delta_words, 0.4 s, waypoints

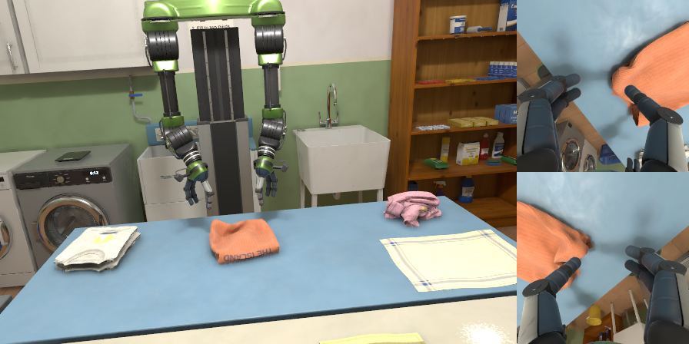R -231 488 1199, 1 100 1, -75 1 66, 63, tips 0 -41 145, 12 40 147, -12 40 147. L -1 491 1227, -2 100 1, -42 0 -91, 63, tips 0 41 146, 12 -40 146, -12 -40 146. Base. Camera 1458, -2 31 95, 100 6 0

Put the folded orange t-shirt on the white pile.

R right 54 down 39 near 53 cw 17 tipright 3 open 1t500500500i500500500m500500500 L left 40 down 44 near 58 ccw 8 tipleft 4 open 1t500500500i500499500m500499500 B500500500
